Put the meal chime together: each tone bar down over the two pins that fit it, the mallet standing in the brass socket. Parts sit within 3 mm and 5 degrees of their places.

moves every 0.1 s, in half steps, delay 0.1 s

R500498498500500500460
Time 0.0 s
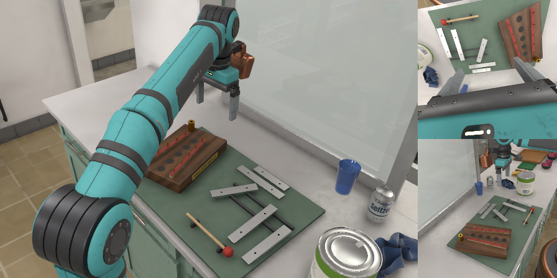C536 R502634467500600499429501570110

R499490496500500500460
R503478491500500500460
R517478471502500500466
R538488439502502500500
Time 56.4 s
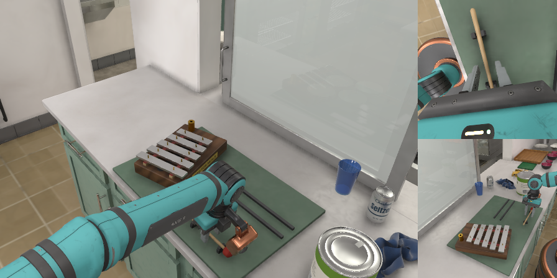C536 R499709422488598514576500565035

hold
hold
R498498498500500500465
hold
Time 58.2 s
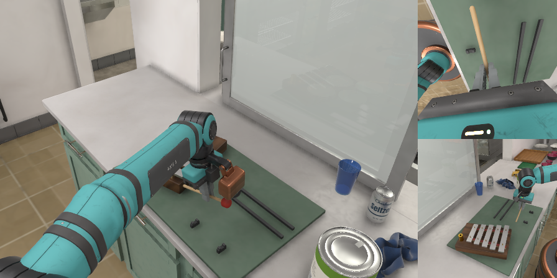C536 R498685443520598494567491574007

R487438602478486465500
R487442604478488465500
R488448608478488465500
R488450610478486463500
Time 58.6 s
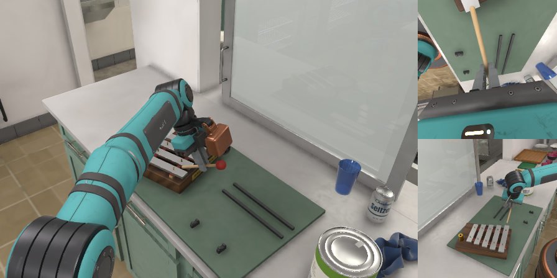C536 R495674462541590484558488580007

R489456612478486463500
R487460612478486463500
R487468614478486463500
R487472616478486463500
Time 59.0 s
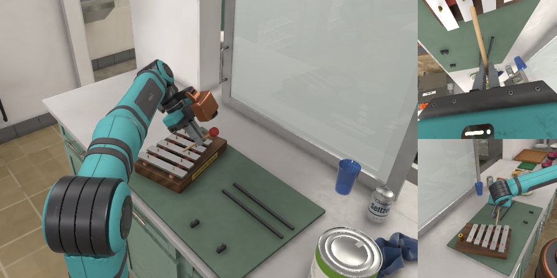C536 R493667482562575477548487587007

R488480618478486463500
R488486618478488463500
R488490618478486463500
R486490618478486463500
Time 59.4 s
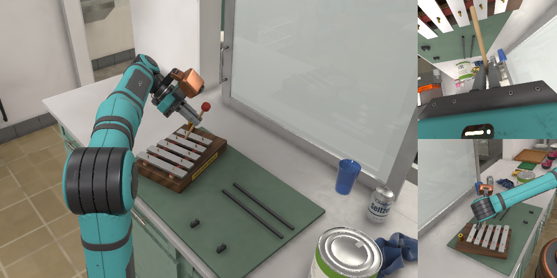C536 R490664504578556473539490592007

R486490620478486463500
R486492620477486461500
R486494618478486463500
R487496612478488465500
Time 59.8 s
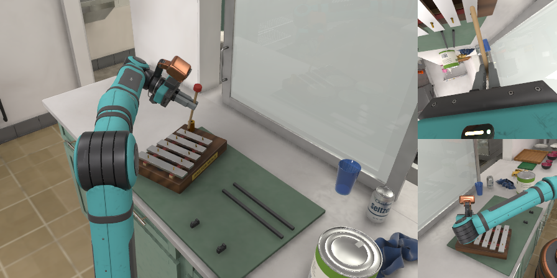C536 R486663526591533474529495596007

R490500587483490472500
R494504560486492480500
R499502529494496487500
R500500510497498494500
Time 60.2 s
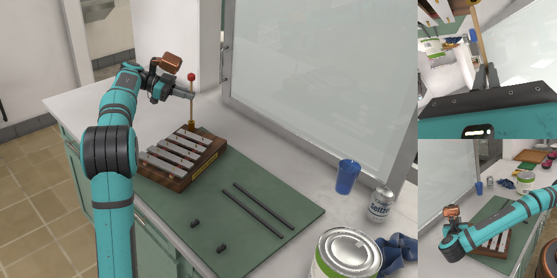C536 R485663539596518477524500597007

hold
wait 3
R501496496
hold
hold
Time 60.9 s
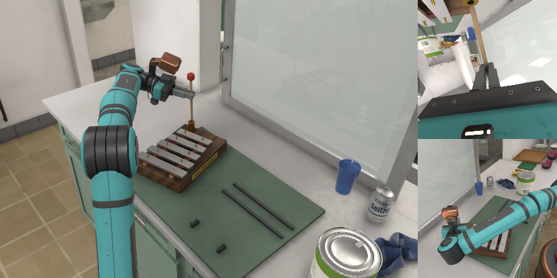C536 R485664539596517477524500597007

R501496496
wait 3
R500502498
R500506498
R500510498
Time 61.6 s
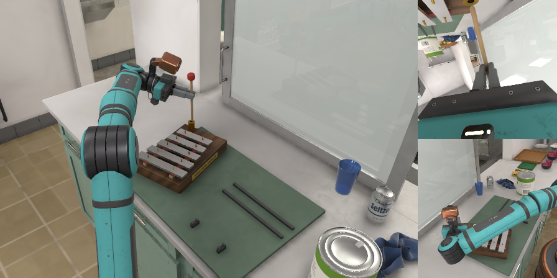C536 R485664539596517477524500597007

R499510496
R499510496
R500516498
R500498498
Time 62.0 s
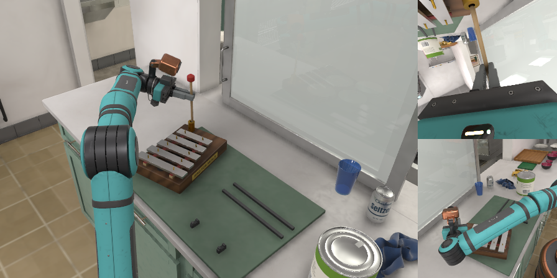C536 R485665539596517477523499597007

hold
R502498498
hold
hold
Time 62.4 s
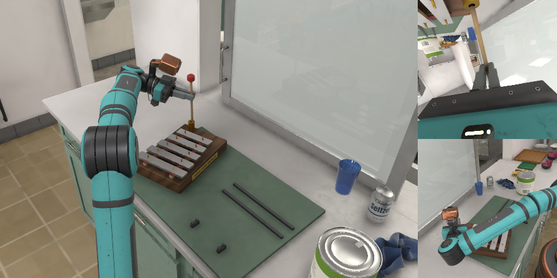C536 R485665539596517477524500597007

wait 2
R500494498
R498494498500500502500
hold
R497498496500500502500
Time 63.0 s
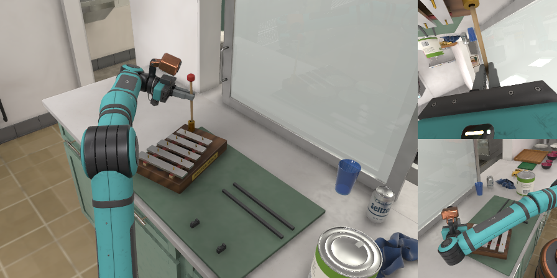C536 R485665539596518477524500597007

R499502496
R500508498
R500510498
R500512498
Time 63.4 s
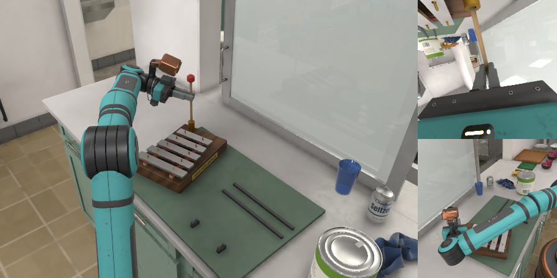C536 R484666539596518477524500597007

R499510496
R501510496
R501510496
R502512498
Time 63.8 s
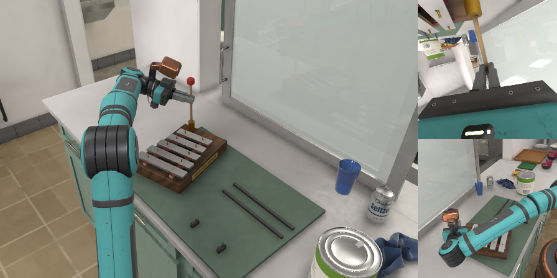C536 R484668539596518477524500597007

R500512498
R500512498
R499510496
R501510496
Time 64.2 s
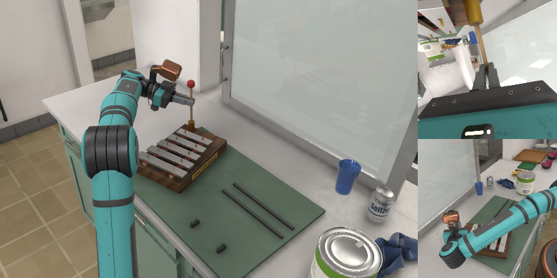C536 R484671539596518477524500597007

R501510496
R504510497
R504510497
R503510495500500502500
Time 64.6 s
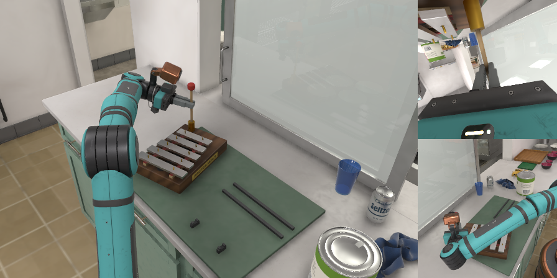C536 R485673539595519477523500597007

R501506496
hold
hold
R500496498500500500500
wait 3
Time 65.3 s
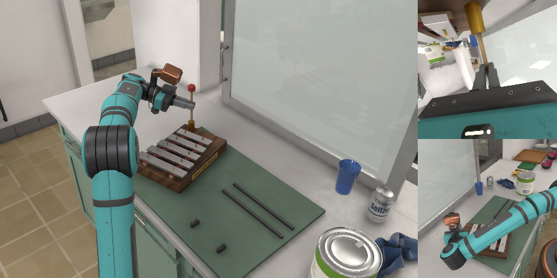C536 R485674539595519477523500597007

R499498496500500500538
hold
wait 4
R502496498
hold
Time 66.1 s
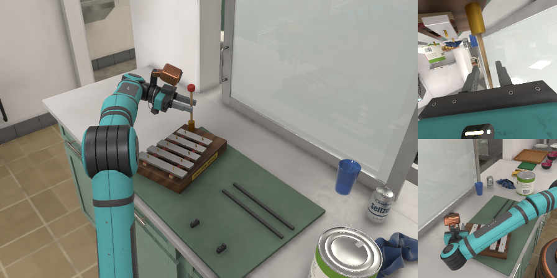C536 R485674539595519477523500597045

R500496498
R486496500
R466492506
R431486514
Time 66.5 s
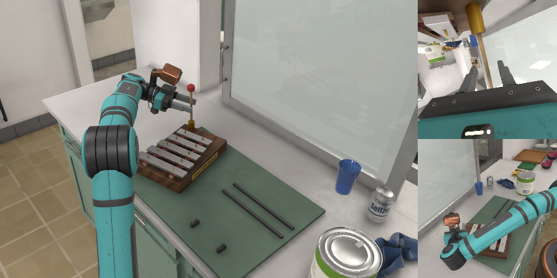C536 R483674540595519477523500597045

R402478521
R398478521
R418480518
R453486508
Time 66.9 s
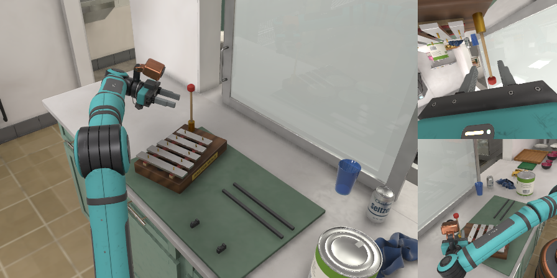C536 R466671544595519477523500597045

R480492503
hold
hold
hold
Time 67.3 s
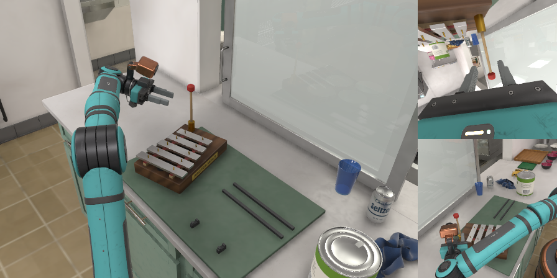C536 R464670544595519477523500597045

hold
hold
hold
hold
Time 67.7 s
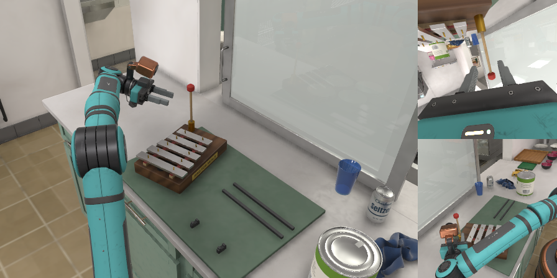C536 R464670544595519477523500597045

hold
hold
hold
hold
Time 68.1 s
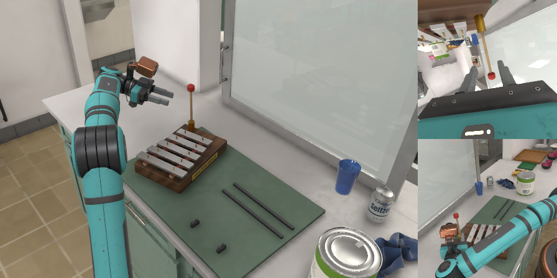C536 R464670544595519477523500597045

hold
hold
hold
hold
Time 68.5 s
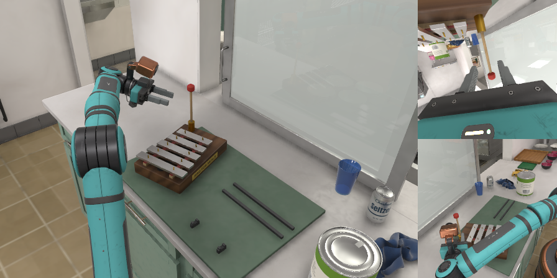C536 R464670544595519477523500597045

done
